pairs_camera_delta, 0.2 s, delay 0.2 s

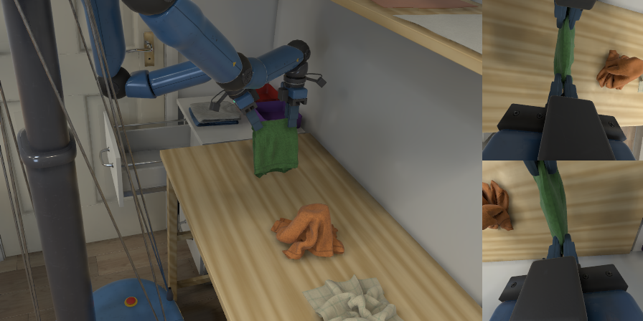R 158 -122 1494, -4 90 44, -36 -42 83, 9. L 48 -111 1450, 44 74 51, 27 43 -86, 8. Base. Camera 1665, 7 -85 -52

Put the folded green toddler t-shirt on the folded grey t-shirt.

R: position x=+5 y=-12 z=-2 rotation rx=+1.2 ry=+9.9 rz=+7.6 grip=-5 | L: position x=-2 y=-26 z=+20 rotation rx=+0.9 ry=+8.5 rz=+7.7 grip=-2 | base forward=+0 left=+0 turn_left=+0.0
